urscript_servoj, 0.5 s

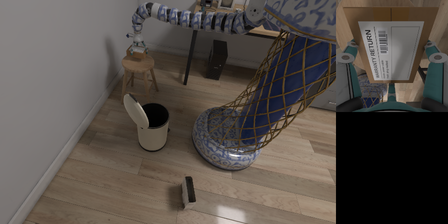R joints 37 27 -16 4 -5 -32 116, 901 -388 527, 0 0 -100, -52 -85 0, 136, tips 0 -79 147, 65 37 148, -64 36 148. Torso joints 218. Camera 427 887 1249, 8 -66 -75, -98 -20 8
servoj([0.6537, 0.4688, -0.2823, 0.0662, -0.0933, -0.5657, 2.0164])
rq_move(12)
set_thumb([0.000, -0.079, 0.147])
set_index([0.065, 0.037, 0.148])
set_middle([-0.064, 0.036, 0.148])
set_torso([0.218])

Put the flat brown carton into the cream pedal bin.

servoj([0.8183, 0.3968, -0.4239, 0.1470, -0.2872, -0.6057, 2.0229])
rq_move(39)
set_thumb([0.000, -0.067, 0.150])
set_index([0.050, 0.024, 0.151])
set_middle([-0.050, 0.026, 0.151])
